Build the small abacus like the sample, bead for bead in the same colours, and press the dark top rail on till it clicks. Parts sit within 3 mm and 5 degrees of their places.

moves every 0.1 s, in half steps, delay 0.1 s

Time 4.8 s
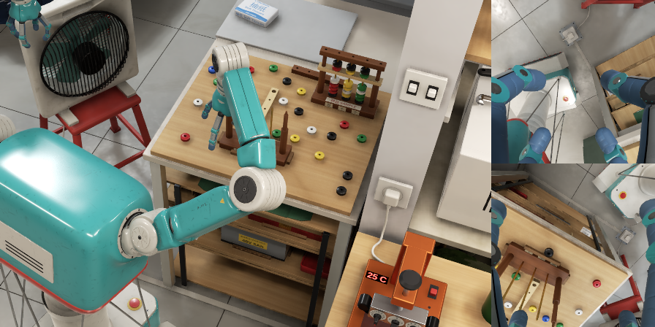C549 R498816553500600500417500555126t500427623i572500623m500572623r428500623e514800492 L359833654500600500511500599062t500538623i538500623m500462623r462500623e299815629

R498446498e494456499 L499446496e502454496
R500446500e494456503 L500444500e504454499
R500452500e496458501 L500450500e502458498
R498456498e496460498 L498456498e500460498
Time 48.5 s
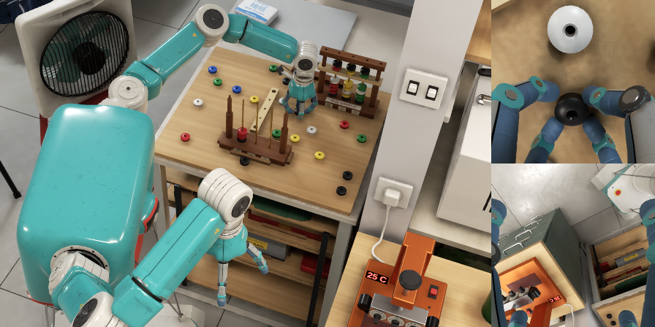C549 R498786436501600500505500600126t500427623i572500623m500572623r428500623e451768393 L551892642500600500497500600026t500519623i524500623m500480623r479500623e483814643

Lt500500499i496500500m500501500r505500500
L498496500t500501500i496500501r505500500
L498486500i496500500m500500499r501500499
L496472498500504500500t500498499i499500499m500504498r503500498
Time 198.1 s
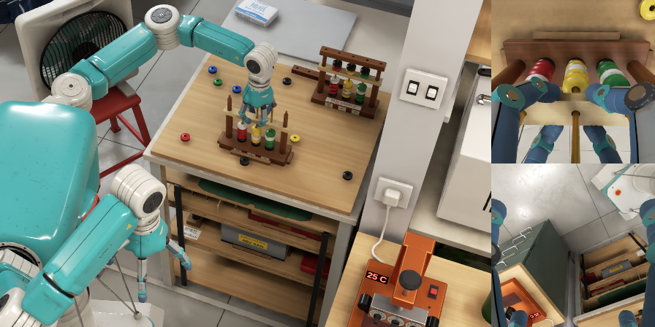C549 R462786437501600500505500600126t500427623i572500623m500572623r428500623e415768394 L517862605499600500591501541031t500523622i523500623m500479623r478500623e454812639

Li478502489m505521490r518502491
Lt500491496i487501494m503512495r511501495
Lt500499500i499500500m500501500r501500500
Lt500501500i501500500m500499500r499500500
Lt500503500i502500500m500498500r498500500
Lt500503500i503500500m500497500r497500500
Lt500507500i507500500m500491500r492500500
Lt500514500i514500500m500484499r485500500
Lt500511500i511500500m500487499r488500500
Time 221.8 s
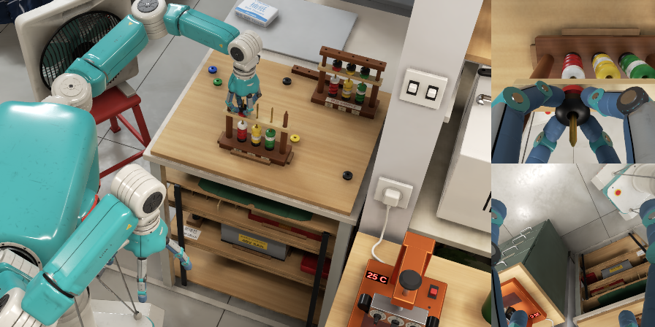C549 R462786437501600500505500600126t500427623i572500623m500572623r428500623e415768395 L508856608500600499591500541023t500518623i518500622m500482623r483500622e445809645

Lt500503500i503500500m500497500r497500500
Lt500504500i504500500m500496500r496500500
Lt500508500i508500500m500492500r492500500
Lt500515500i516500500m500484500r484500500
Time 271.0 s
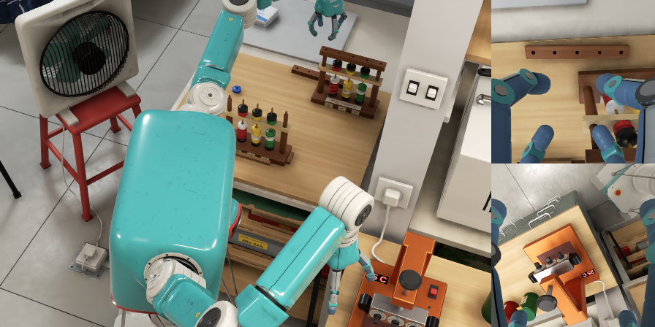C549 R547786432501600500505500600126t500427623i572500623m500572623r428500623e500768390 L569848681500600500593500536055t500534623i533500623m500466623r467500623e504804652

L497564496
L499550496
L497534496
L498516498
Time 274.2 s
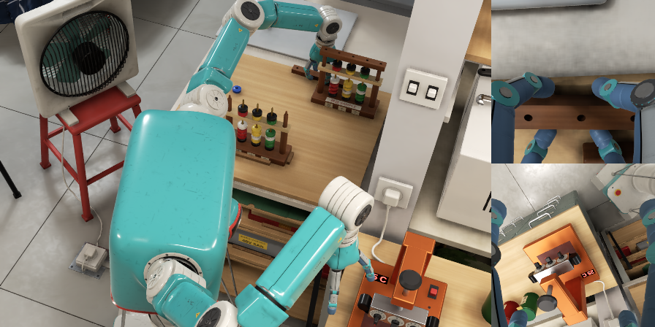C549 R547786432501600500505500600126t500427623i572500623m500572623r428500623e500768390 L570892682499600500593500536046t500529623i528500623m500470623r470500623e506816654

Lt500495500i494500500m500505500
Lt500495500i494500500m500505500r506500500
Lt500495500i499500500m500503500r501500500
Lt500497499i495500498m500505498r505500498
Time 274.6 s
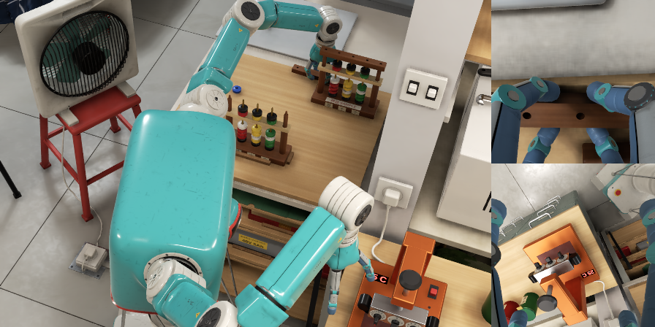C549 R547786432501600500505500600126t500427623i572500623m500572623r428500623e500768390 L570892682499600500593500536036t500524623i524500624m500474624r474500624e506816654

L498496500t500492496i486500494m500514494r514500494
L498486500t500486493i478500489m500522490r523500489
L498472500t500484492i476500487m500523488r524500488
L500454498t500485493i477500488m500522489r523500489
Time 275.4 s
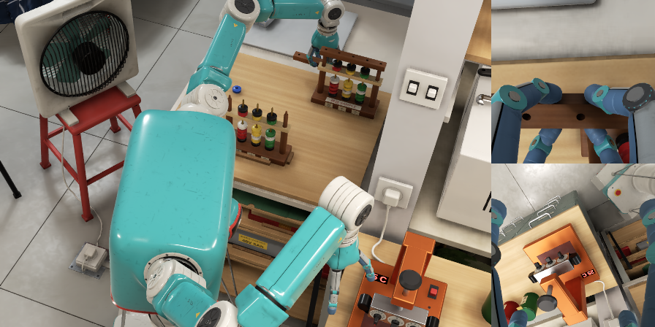C549 R547786432501600500505500600126t500427623i572500623m500572623r428500623e500768390 L570875681500600500593500536032t500522622i522500623m500477622r477500623e504811654

L499392490
L498392488
L496392481
L493402463
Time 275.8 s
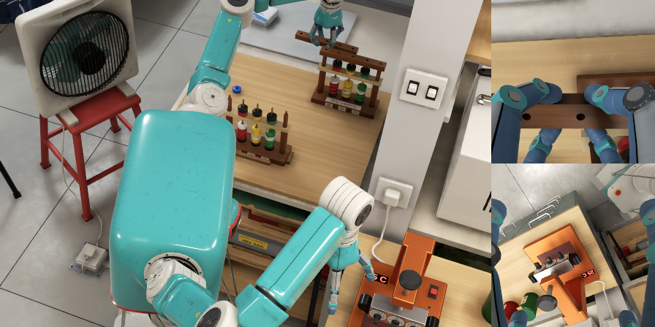C549 R547786432501600500505500600126t500427623i572500623m500572623r428500623e500768390 L569852679500600500593500536032t500522622i522500623m500477622r477500623e502806653

L491416440
L488440420500498500500
L486466403
L483486395500498500500
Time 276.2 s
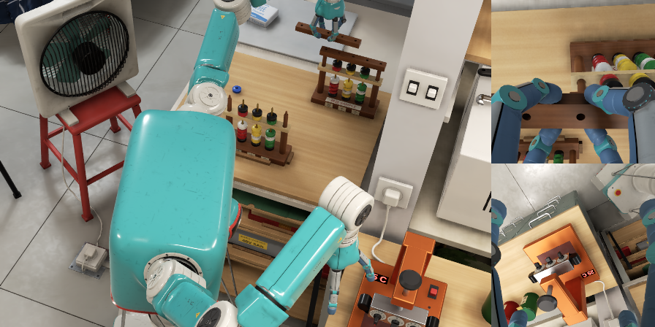C549 R547786432501600500505500600126t500427623i572500623m500572623r428500623e500768390 L567837664500600500593500537032t500522622i522500623m500477622r477500623e499802653

L483496393
L483500393498498500500
L485500393
L485500393498498502500
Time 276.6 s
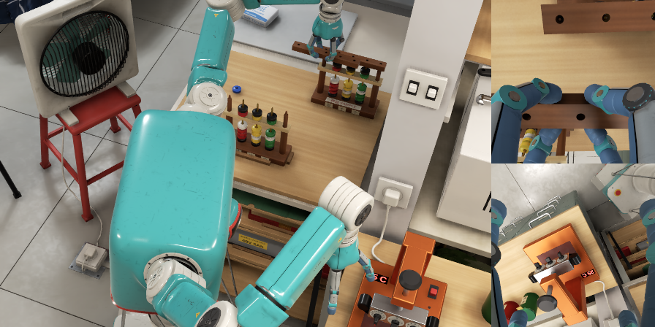C549 R547786432501600500505500600126t500427623i572500623m500572623r428500623e500768390 L564836641500600500592500538032t500522622i522500623m500477622r477500623e494800653

L485502393
L483502393500498500500e523496495
L483500395500496500500
L486500407
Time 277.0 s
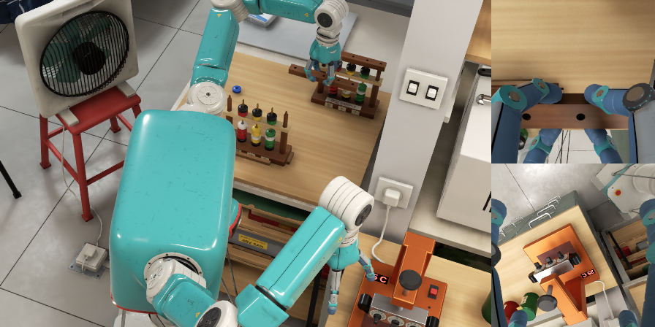C549 R547786432501600500505500600126t500427623i572500623m500572623r428500623e500768390 L561837618500600501592500539032t500522622i522500623m500477622r477500623e497800652

L490502424
L491500442
L493498459
L495496479
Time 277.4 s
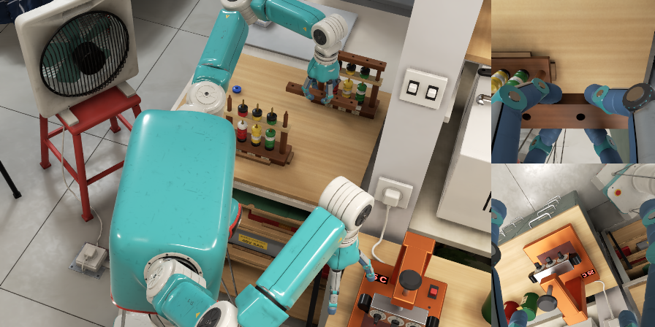C549 R547786432501600500505500600126t500427623i572500623m500572623r428500623e500768390 L558837603500600500591500540032t500522622i522500623m500477622r477500623e505800650

hold
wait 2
L500498500
hold
B493500500
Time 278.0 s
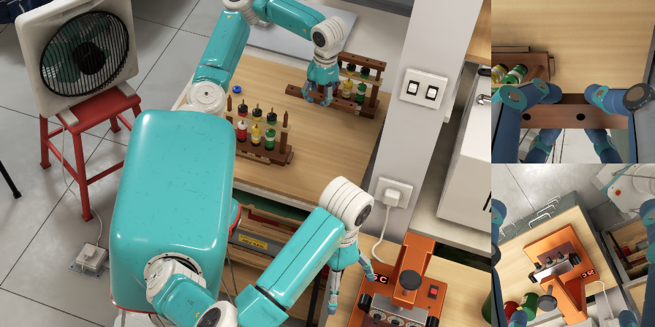C549 R547786432501600500505500600126t500427623i572500623m500572623r428500623e500768390 L558837601500600500591500540032t500522622i522500623m500477622r477500623e507800650

B479500500
B464500500
B453500500
B446500500
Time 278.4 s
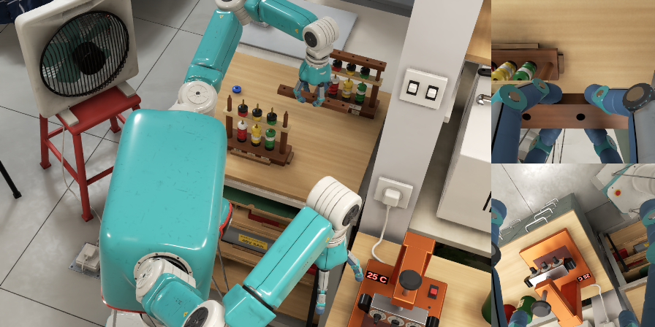C549 R538786433500600500505500600126t500427623i572500623m500572623r428500623e491768390 L550838602499600500592501540032t500522622i522500623m500477622r477500623e498800650

B443500501
B445500501
B453500501
B464500501
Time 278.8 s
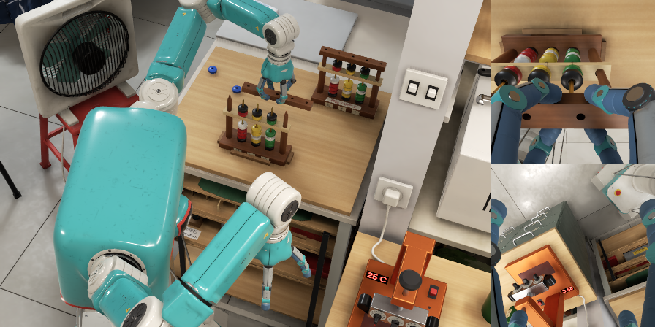C549 R514786434501600500505500600126t500427623i572500623m500572623r428500623e468768391 L526837603500600500592500540032t500522622i522500623m500477622r477500623e475800652

B478500501
hold
hold
hold
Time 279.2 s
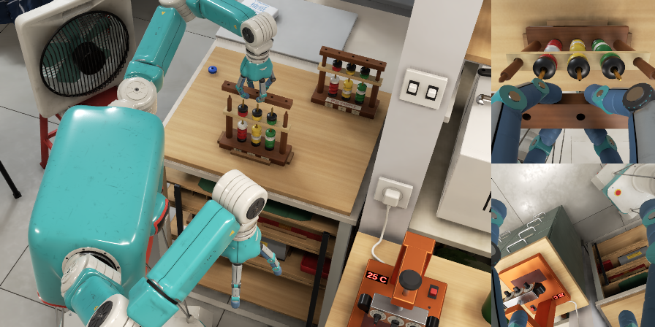C549 R504786435501600500505500600126t500427623i572500623m500572623r428500623e458768392 L516837603500600500592500540032t500522622i522500623m500477622r477500623e464800652

hold
hold
hold
hold
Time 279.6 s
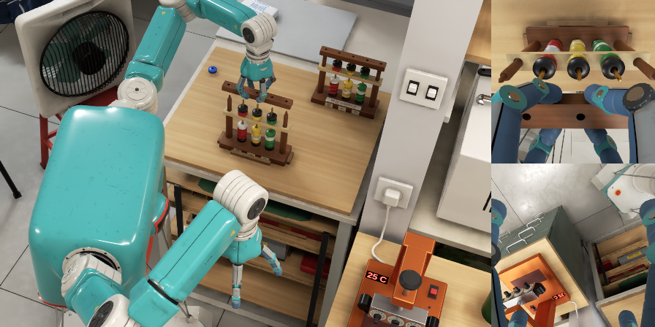C549 R504786435501600500505500600126t500427623i572500623m500572623r428500623e457768392 L516837603500600500591500540032t500522622i522500623m500477622r477500623e464800652

hold
hold
L498498502
L499504504
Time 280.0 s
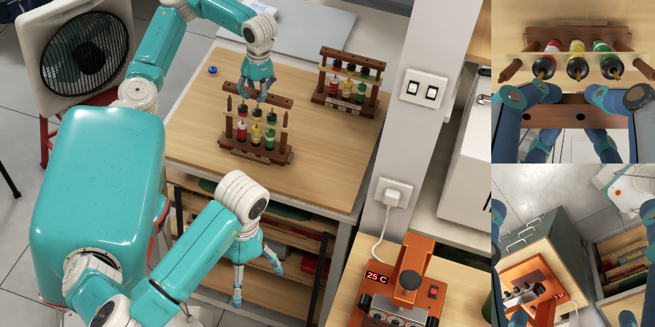C549 R504786435501600500505500600126t500427623i572500623m500572623r428500623e458768392 L516837604500600500591500540032t500522622i522500623m500477622r477500623e464800652

L499508506500498498500
L499508506
L499506506
L501506506m501521490r522500490
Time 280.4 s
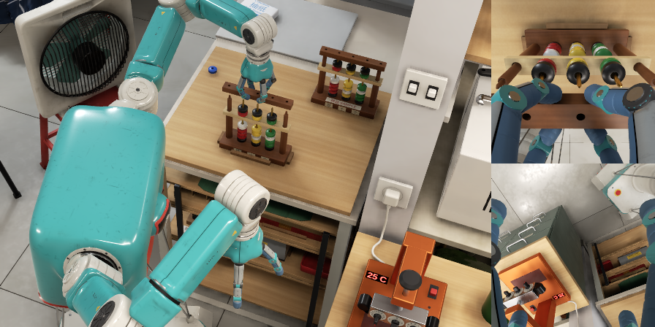C549 R504786435501600500505500600126t500427623i572500623m500572623r428500623e458768392 L516839605500600500591500541032t500522622i522500623m500477622r477500623e463800653

L501508504
L500508502
L498506502
L498506500
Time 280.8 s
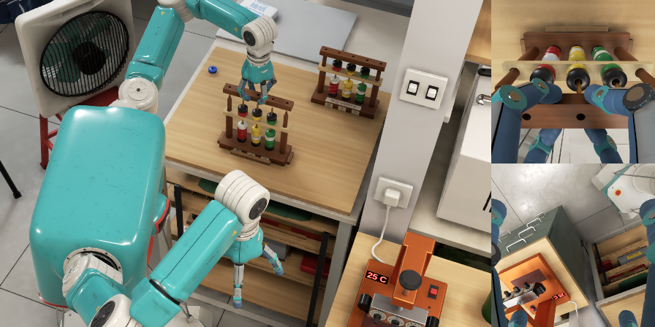C549 R505786435501600500505500600126t500427623i572500623m500572623r428500623e458768392 L516841605500600500591500541032t500522622i522500623m500477622r477500623e462800653

L498508500
L498508500
L498508500t500485493m501521490
L498508500m501521490
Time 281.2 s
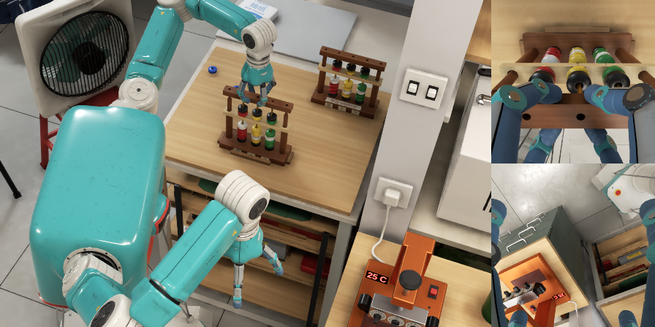C549 R505786435501600500505500600126t500427623i572500623m500572623r428500623e458768392 L516843606500600500591500541032t500522622i522500623m500477622r477500623e462801653

L500508500m501521490
L500508500m501521490
L498508500m501521490
L498508500m501521490
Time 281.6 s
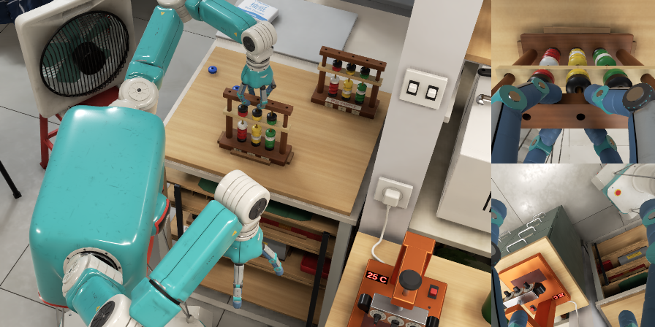C549 R504786435501600500505500600126t500427623i572500623m500572623r428500623e458768392 L516846606500600500591500541032t500522622i522500623m500477622r477500623e462801653

L498506500m501521490
L498502500m501521490
Lm501521490
Lm501521490
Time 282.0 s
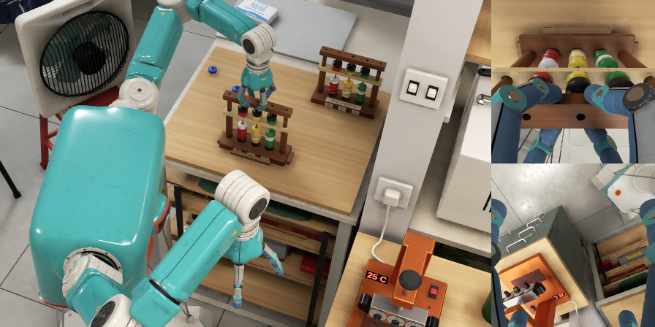C549 R505786435501600500505500600126t500427623i572500623m500572623r428500623e458768392 L516848605500600500591500541032t500522622i522500623m500477622r477500623e462801654

Lm501521490
Lm501521490
L498502500m502521490
L498506500m502521490
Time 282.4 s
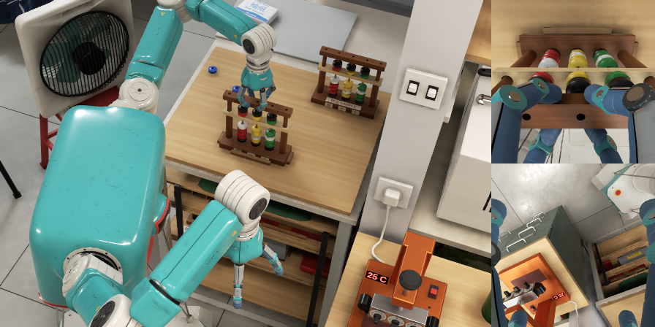C549 R505786435501600500505500600126t500427623i572500623m500572623r428500623e458768392 L516848605500600500591500541032t500522622i522500623m500477622r477500623e462801654

L498510500m502521490
L498512502m502521490
L498516502m502521490
L498516502500500502500m502521490
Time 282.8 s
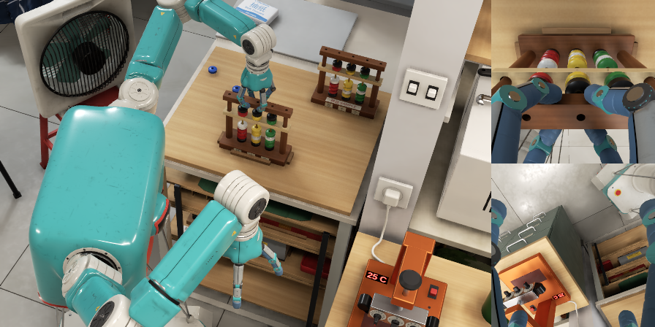C549 R504786435501600500505500600126t500427623i572500623m500572623r428500623e458768392 L516848605501600500591499541032t500522622i522500622m500477622r477500623e462801654

L498518502
hold
hold
L498514502
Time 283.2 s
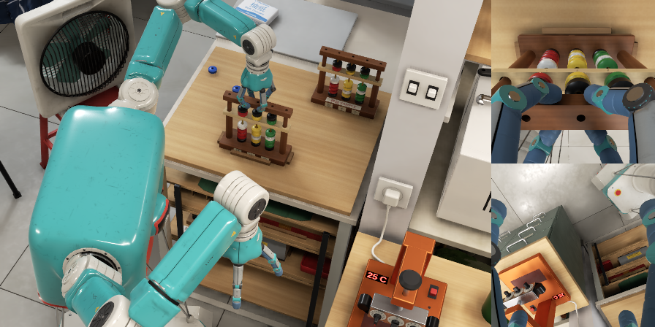C549 R504786435501600500505500600126t500427623i572500623m500572623r428500623e458768392 L516848605501600500591499541031t500521622i522500622m500477622r477500623e462802654

L498508502
L498502500
L498496500
L498494502
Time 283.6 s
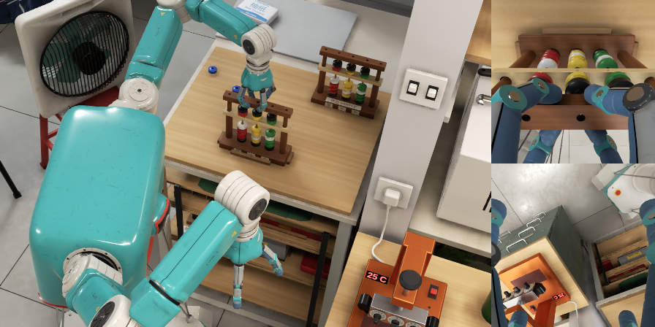C549 R504786435501600500505500600126t500427623i572500623m500572623r428500623e458768392 L516848605500600500591500541031t500522622i522500622m500477622r477500623e462802654

L498492500
hold
hold
hold
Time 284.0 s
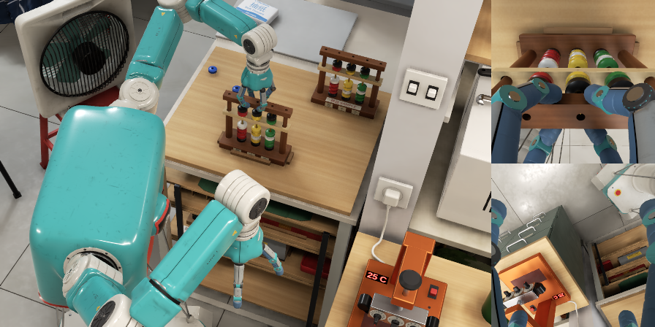C549 R505786435501600500505500600126t500427623i572500623m500572623r428500623e458768392 L516848606500600500591500541032t500522622i522500623m500477622r477500623e462802654

L498494500t500493497i488500495m500511495r512500495
Lt500499500i499500500m500501500r501500500
L498496500t500501500i501500500m500499500r499500500
Lt500503500i503500500m500498500r497500500
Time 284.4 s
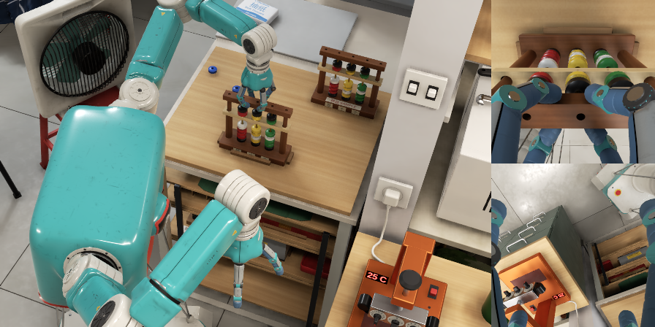C549 R505786435501600500505500600126t500427623i572500623m500572623r428500623e458768392 L516848606500600500591500541033t500522623i522500623m500476623r476500623e462802654

Lt500503499i503500499m500497499r497500499
L498494500t500508500i509500500m500492500r492500500
L498484500t500518500i519500500m500482500r482500500
L498470500t500518500i519500500m500482500r482500500
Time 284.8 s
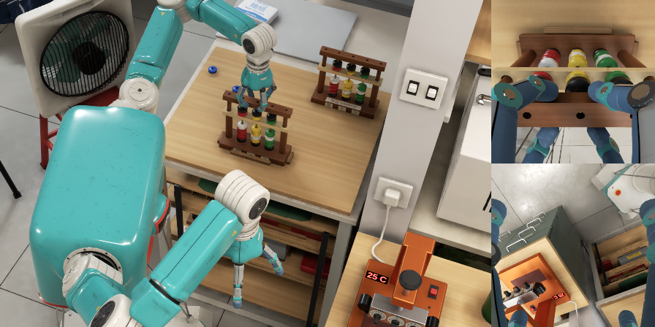C549 R505786435501600500505500600126t500427623i572500623m500572623r428500623e458768392 L516847605500600500591500541041t500527622i526500623m500472622r472500623e462801654

L494452499t500513500i514500500m500487500r487500500
L486438496
L465432489
L442434482i501500500
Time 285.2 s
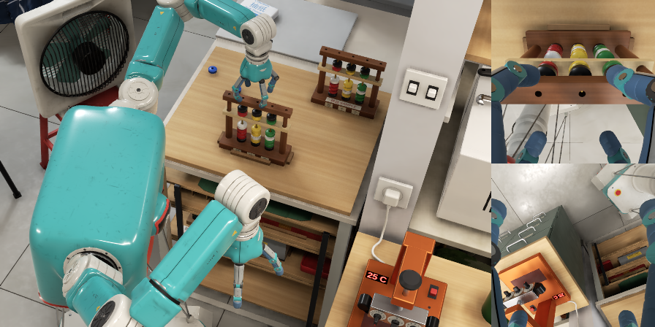C549 R505786435501600500505500600126t500427623i572500623m500572623r428500623e458768392 L515838605500600500591500541075t500544623i544500623m500456623r456500623e462800653

L424446478
L416460475
L420470476
L432476481
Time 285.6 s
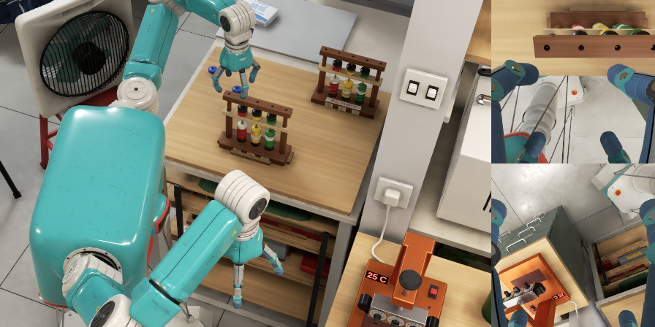C549 R504786435501600500505500600126t500427623i572500623m500572623r428500623e458768392 L500827601500600500591500541076t500544623i545500623m500455623r455500623e456797654

L447480485
L461484489
L479490493
hold
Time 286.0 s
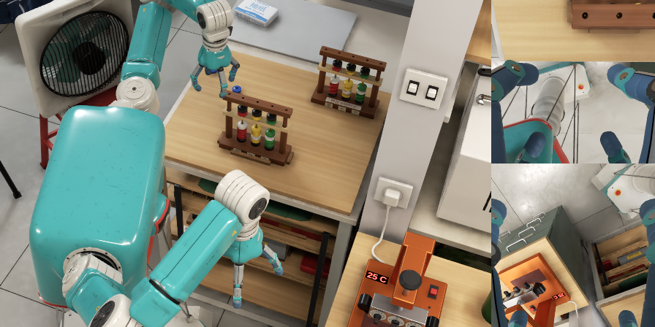C549 R504786435501600500505500600126t500427623i572500623m500572623r428500623e458768392 L488823597500600500591500541076t500544623i545500623m500455623r455500623e451796654

hold
hold
hold
hold
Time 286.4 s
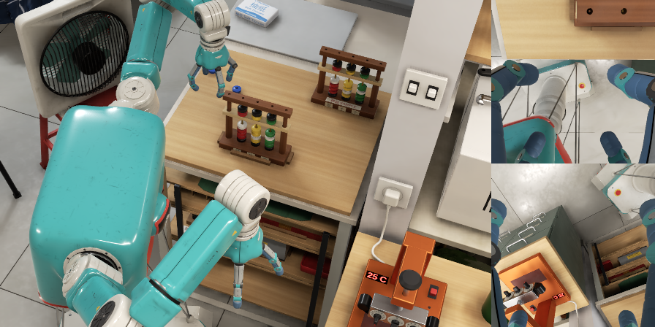C549 R505786435501600500505500600126t500427623i572500623m500572623r428500623e458768392 L487822597500600500591500541076t500544623i545500623m500455623r455500623e451795654

L498500500
hold
hold
hold
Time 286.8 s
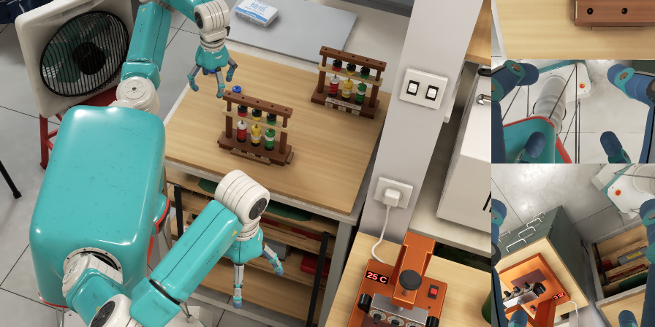C549 R504786435501600500505500600126t500427623i572500623m500572623r428500623e458768392 L487823597500600500591500541076t500544623i545500623m500455623r455500623e451795654

hold
hold
hold
hold
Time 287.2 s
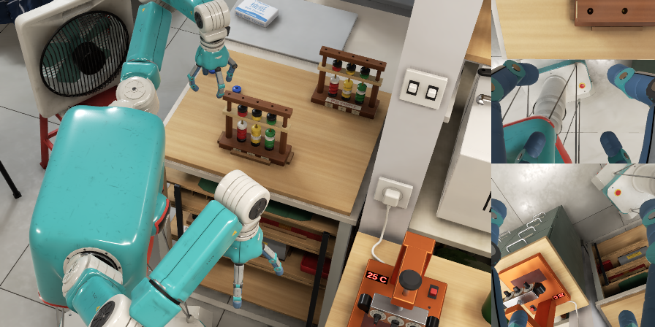C549 R504786435501600500505500600126t500427623i572500623m500572623r428500623e458768392 L487823597500600500591500541076t500544623i545500623m500455623r455500623e451795654

hold
hold
hold
hold
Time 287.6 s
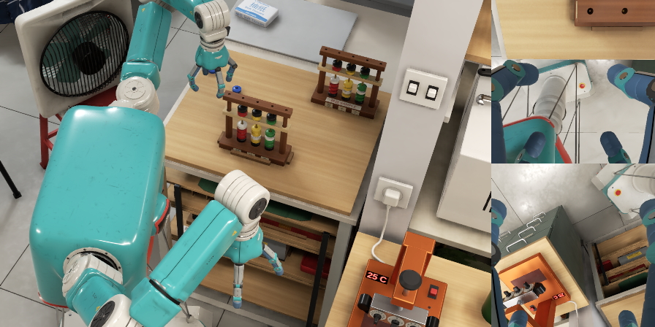C549 R504786435501600500505500600126t500427623i572500623m500572623r428500623e458768392 L487823597500600500591500541076t500544623i545500623m500455623r455500623e451795654

done
